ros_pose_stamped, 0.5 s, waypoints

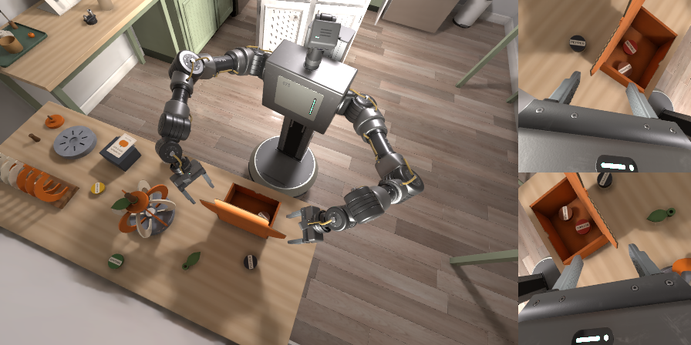R 703 -111 190, 13 56 -82, 97 -24 -1, 80. L 650 242 193, 28 -50 -82, -86 -51 1, 80. Base. Camera 879 199 1017, -40 -18 -90, -51 86 5
right_pose: {position: {x: 0.7026, y: -0.1110, z: 0.1897}, orientation: {x: -0.752, y: -0.588, z: -0.234, w: 0.187}}
right_gripper: {position: 0.0797}
left_pose: {position: {x: 0.6500, y: 0.2416, z: 0.1931}, orientation: {x: 0.829, y: -0.471, z: 0.259, w: 0.155}}
left_gripper: {position: 0.0800}
base: {forward: 0.0000, left: 0.0000, turn_left: 0.000}

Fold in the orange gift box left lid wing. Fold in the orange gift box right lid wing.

right_pose: {position: {x: 0.7061, y: -0.0894, z: 0.1585}, orientation: {x: -0.750, y: -0.589, z: -0.236, w: 0.185}}
left_pose: {position: {x: 0.6620, y: 0.2216, z: 0.1607}, orientation: {x: 0.826, y: -0.476, z: 0.262, w: 0.151}}
